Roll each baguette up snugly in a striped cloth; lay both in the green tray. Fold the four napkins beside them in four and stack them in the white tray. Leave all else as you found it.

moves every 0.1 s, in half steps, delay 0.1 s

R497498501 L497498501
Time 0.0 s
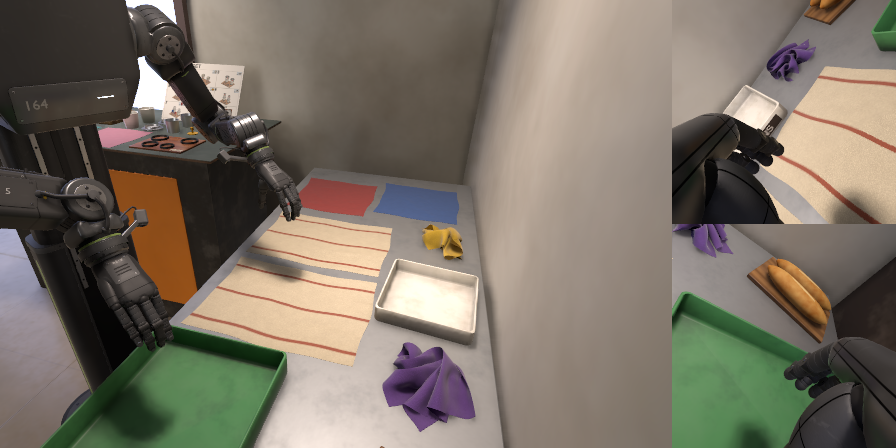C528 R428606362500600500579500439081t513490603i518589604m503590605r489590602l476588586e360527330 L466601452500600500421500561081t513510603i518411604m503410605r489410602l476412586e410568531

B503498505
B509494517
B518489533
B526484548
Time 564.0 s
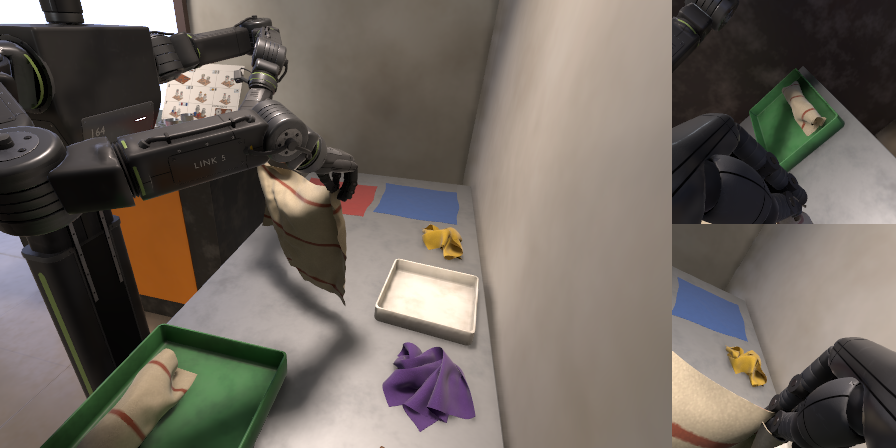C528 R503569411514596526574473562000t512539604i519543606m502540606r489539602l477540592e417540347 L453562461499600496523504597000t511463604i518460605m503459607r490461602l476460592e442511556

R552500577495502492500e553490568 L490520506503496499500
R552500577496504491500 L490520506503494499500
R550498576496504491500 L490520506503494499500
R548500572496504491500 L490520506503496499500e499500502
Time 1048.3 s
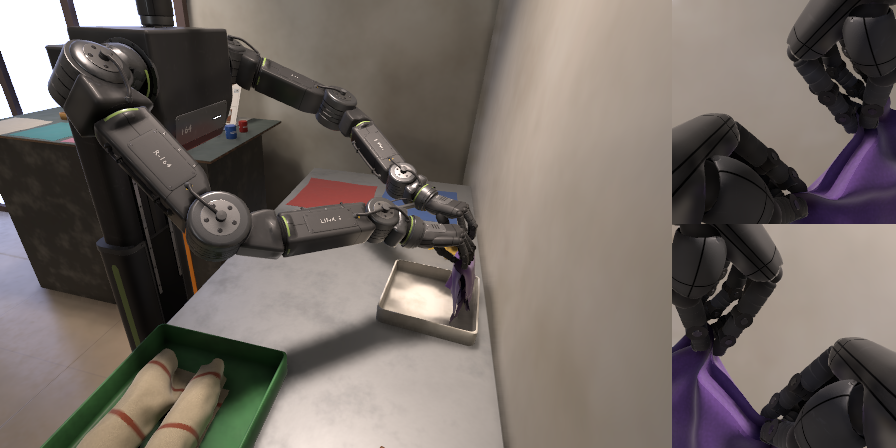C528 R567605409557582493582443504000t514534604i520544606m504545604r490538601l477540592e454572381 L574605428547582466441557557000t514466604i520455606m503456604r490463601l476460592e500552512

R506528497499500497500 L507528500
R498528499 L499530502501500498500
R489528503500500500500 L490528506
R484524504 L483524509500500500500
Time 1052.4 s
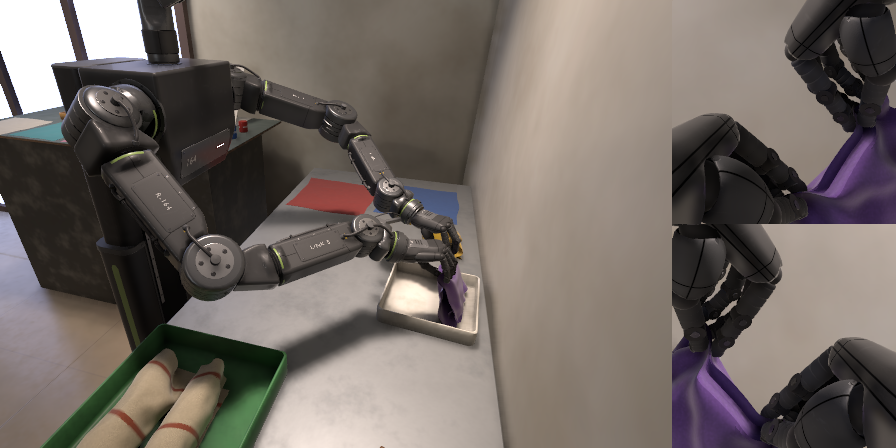C528 R560616412556583494583444503000t514534604i520544606m504545604r490538601l477540592e451589376 L567616431546583468440556558000t514466604i520455606m503456604r490463601l476460592e502562520

R500492500499500497500 L502492501499500497500
R501486498499500495500 L504486500499500495500
R505480496497500494500 L504480500496500491500
R508472495494500490500 L507472500495500488500
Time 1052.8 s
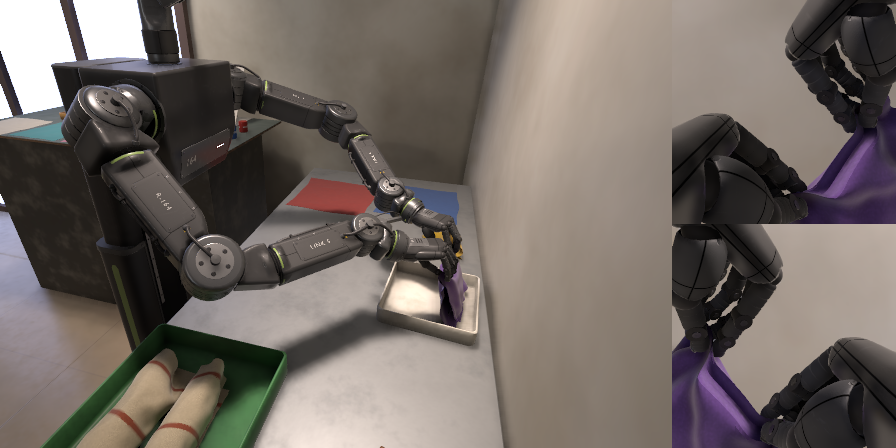C528 R561615412557582493582443503000t514534604i520544606m504545604r490538601l477540592e451589376 L568615431547582467441557557000t514466604i520455606m503456604r490463601l476460592e502562520

R510466494494500487500 L510466499495500485500
R513462494494500483500 L515464497494500483500
R517464491493500480500 L519464495493498480500
R520470489492500479500 L525470494492498479500
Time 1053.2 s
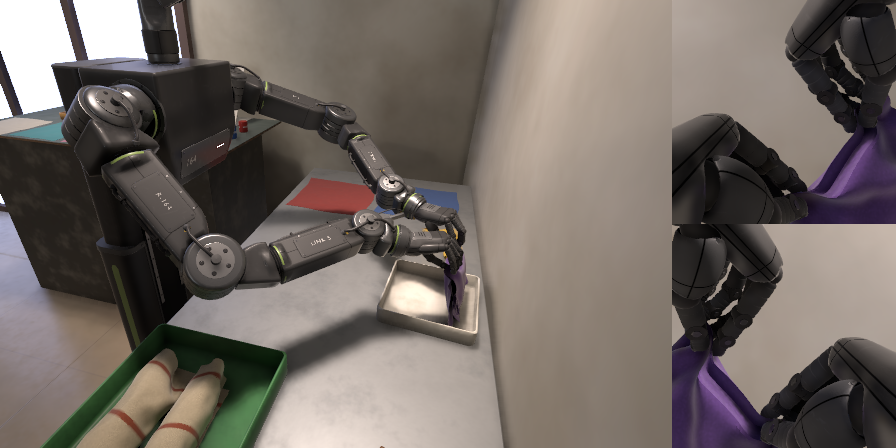C528 R563609411563577491577437505000t514534604i520544606m504545604r490538601l477540592e451589376 L570609430554577464446563556000t514466604i520455606m503456604r490463601l476460592e501563521

R526476487492500479500 L527476493492500479500
R529484487492500479500 L531484490492500479500e490536473
R530490485492500479500 L531490490492500479500e489538468
R529496487493500480500 L528496491493500480500
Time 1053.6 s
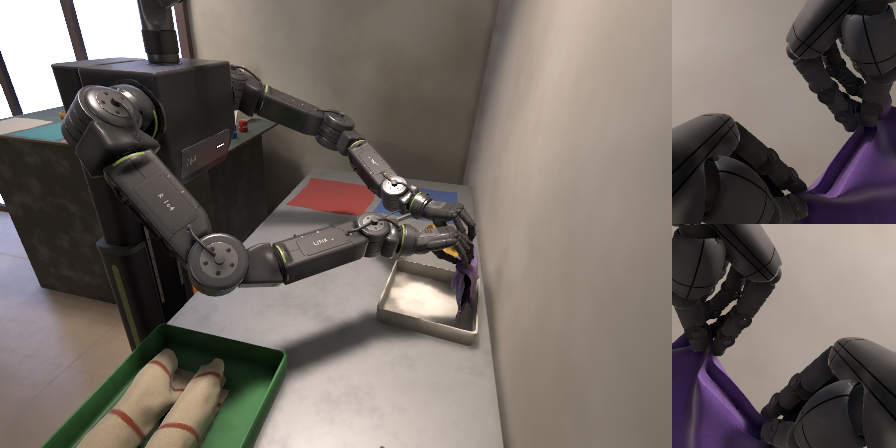C528 R568605409572568488569428508000t514534604i520544606m504545604r490538601l477540592e452590379 L576605428562568461454572552000t514466604i520455606m503456604r490463601l476460592e500568519

R523498488493500484500 L525498494494498483500
R517500491495500488500 L517502494496498486500
R510502494495500492500 L511502497
R505502496 L505500499499500495500
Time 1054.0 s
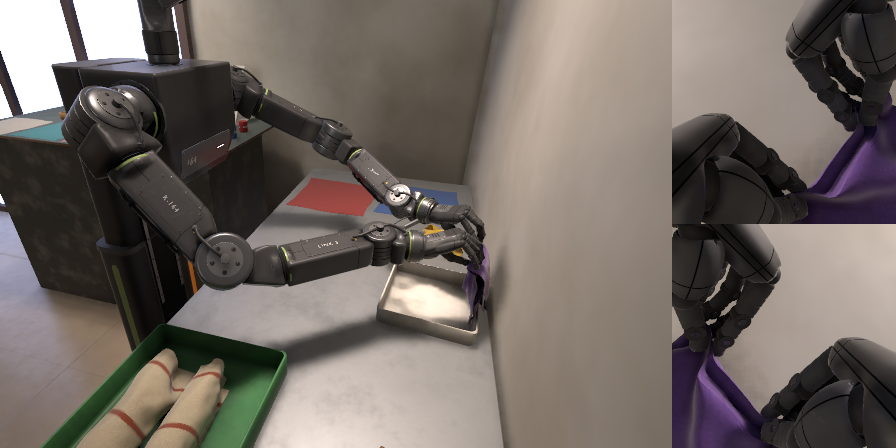C528 R573605408578561486563423511000t514534604i520544606m504545604r490538601l477540592e453592384 L580605427568561459461577550000t514466604i520455606m503456604r490463601l476460592e498573514

hold
L499498502
hold
hold
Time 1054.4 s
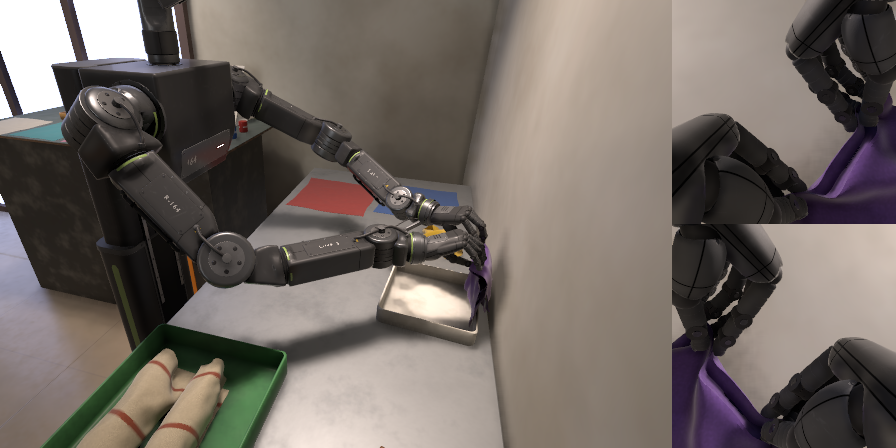C528 R574605407578560485562422512000t514534604i520544606m504545604r490538601l477540592e454592385 L581605426569559459462578549000t514466604i520455606m503456604r490463601l476460592e498574512

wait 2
R497500498499500497500 L496500502
R497504498 L496504502
R497508498 L496508502499500497500
R496512500499500497500 L498512503
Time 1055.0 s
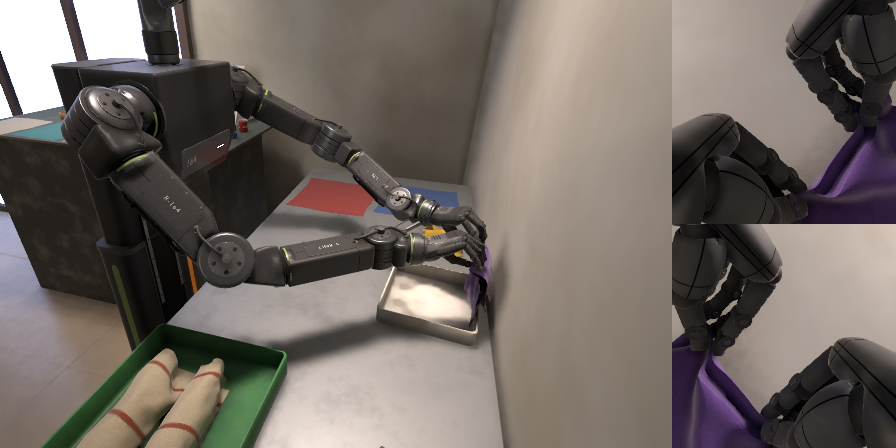C528 R574605407579559485561422512000t514534604i520544606m504545604r490538601l477540592e454592386 L581605426569559459462578549000t514466604i520455606m503456604r490463601l476460592e498574512

R496514500 L496514502499500495500
R497516498498502496500 L496514502
R497512498 L496512502
R496510500499500497500 L498510503499498497500
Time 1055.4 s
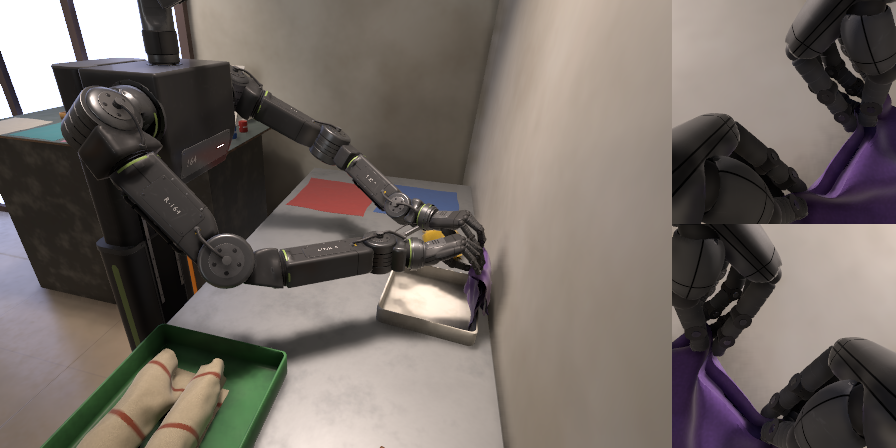C528 R574608407580558484560421512000t514534604i520544606m504545604r490538601l477540592e453594388 L581608426570557458464580549000t514466604i520455606m503456604r490463601l476460592e497576511

hold
hold
hold
hold
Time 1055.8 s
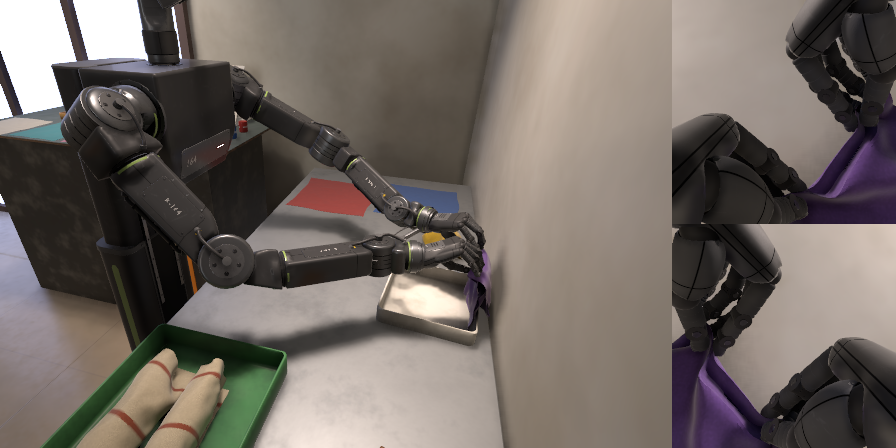C528 R574609407581557484559420512000t514534604i520544606m504545604r490538601l477540592e453594389 L581609426571556458465580548000t514466604i520455606m503456604r490463601l476460592e497577510

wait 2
R474508505 L475508511502500501500
R451518515501500505500e467520481 L451520520502500504500
R425532525503500511500e452530472 L426534531504500509500
R413542530505500515500e445530467 L414540535505500515500
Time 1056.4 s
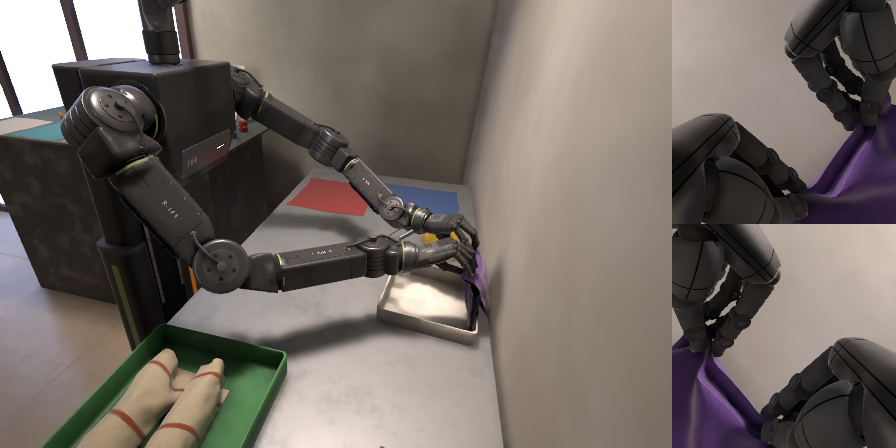C528 R569611409580558485560421512000t514534604i520544606m504545604r490538601l477540592e450596388 L577611428570558459464579549000t514466604i520455606m503456604r490463601l476460592e496578513

R417546530506500517500 L418542533508500518500
R433540523506500517500 L433538528508500518500
R457528514505500515500 L458526517
hold
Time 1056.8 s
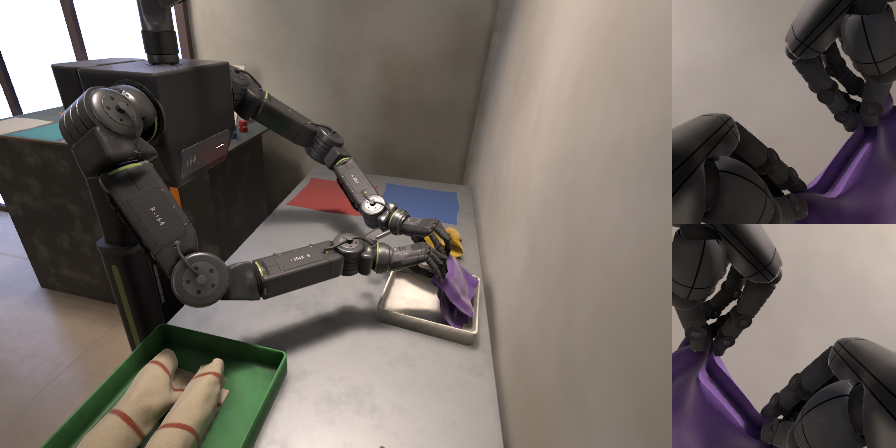C528 R557618414574566487567426509000t514534604i520544606m504545604r490538601l477540592e442601383 L564618433565565461456574551000t514466604i520455606m503456604r490463601l476460592e493580524

L491506504502502504500
hold
hold
hold
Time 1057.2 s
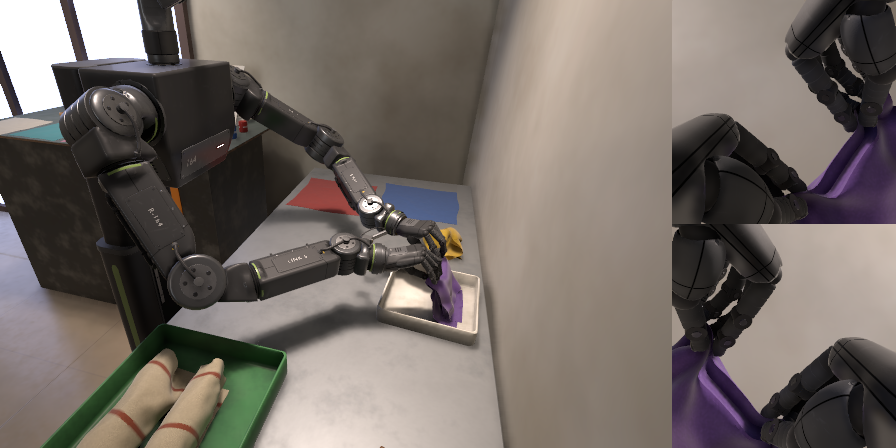C528 R555619414572568487569428509000t514534604i520544606m504545604r490538601l477540592e441601382 L563619433563567461455572552000t514466604i520455606m503456604r490463601l476460592e493580526

hold
R494500499 L498502503
R493502500501500503500 L495504504501498503500
R490508501501500505500 L490508506503498506500
R486512504504500509500 L486510508504500509500
R482516503505500512500 L483516509506500513500
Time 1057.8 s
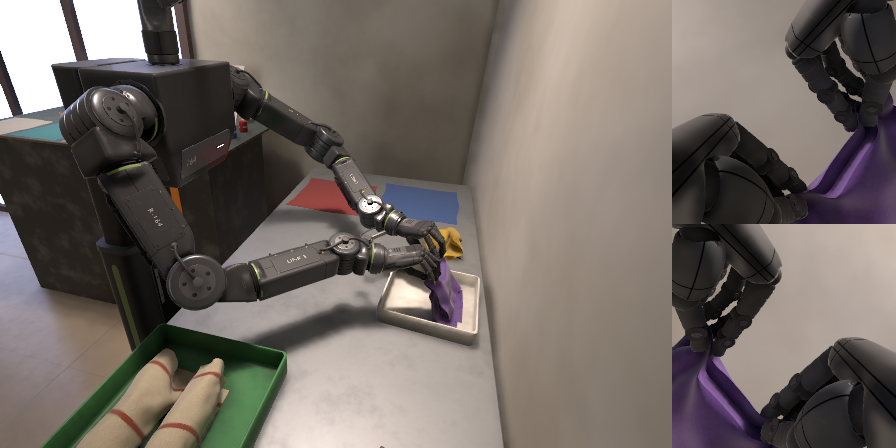C528 R555620415572569488570429508000t514534604i520544606m504545604r490538601l477540592e440601382 L562620434562568461454571552000t514466604i520455606m503456604r490463601l476460592e493580526

R478520506507500516500 L481520509507500516500
R473524507507500520500 L475524511508500518500
R473526507507500520500 L474526513507500520500e511478509
R472526509507500523500 L472526512508500521500e512476507
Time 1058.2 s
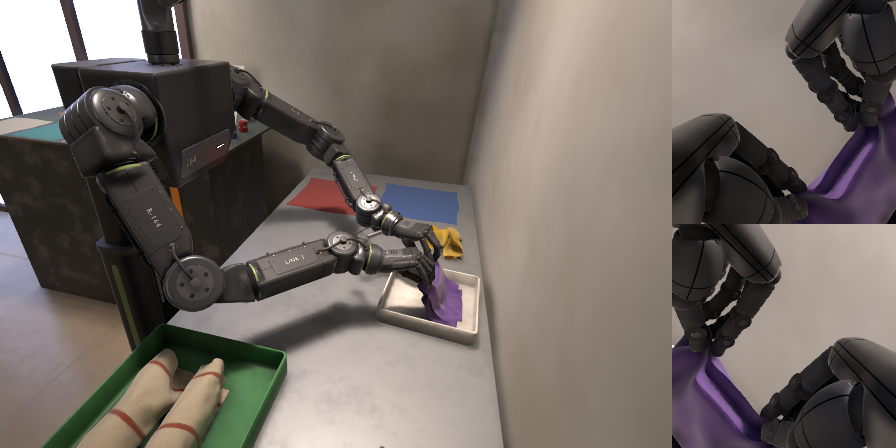C528 R551623416566575490575434506000t514534604i520544606m504545604r490538601l477540592e439601381 L559623435556574464448566555000t514466604i520455606m503456604r490463601l476460592e493579528

R472526509507500523500 L474526513508500521500e511476504
R473526507507500523500 L474526513510500522500
R473526507508500521500 L475526511510500522500
R475526506508500521500 L477526512510500522500
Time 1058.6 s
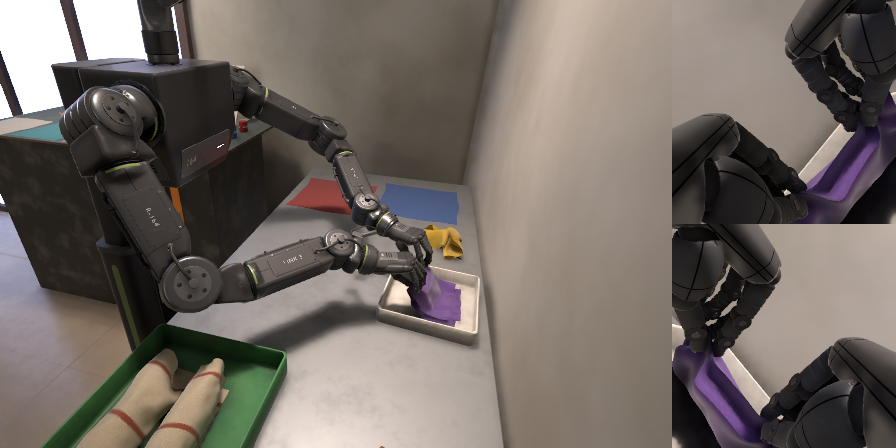C528 R547628417556583493583444503000t513534604i520544606m504545604r490538601l477540592e439600379 L554628436547582467441557557000t514466604i520455606m503456604r490463601l476460592e495575529

R475524506508500521500 L478524510508500521500
R481520505508500518500 L481520509508500518500
R484516504505500515500 L484516507505500515500
R487512502503500511500 L489512507506500510500
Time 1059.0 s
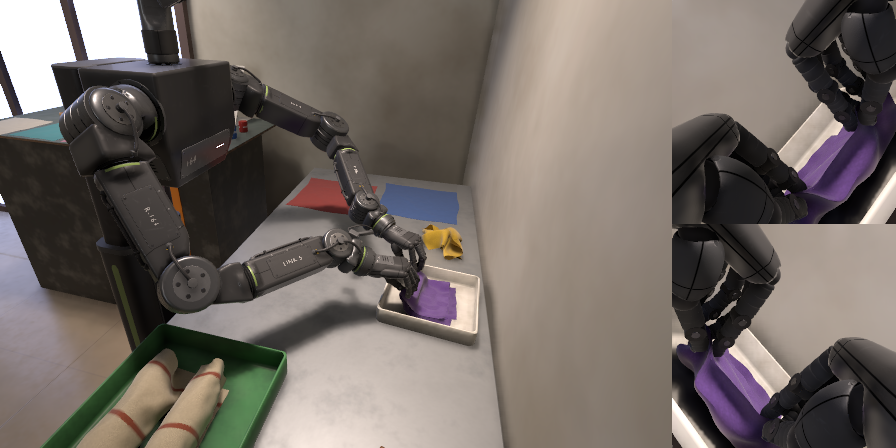C528 R543632419546589498589454501000t513535604i520544606m504545604r490538601l477540592e439600377 L551632438537588471435547560000t514466604i520455606m503455604r490463601l476460592e496572529

R490508501502500508500 L492508505505500508500
L494504503
L496502502
hold
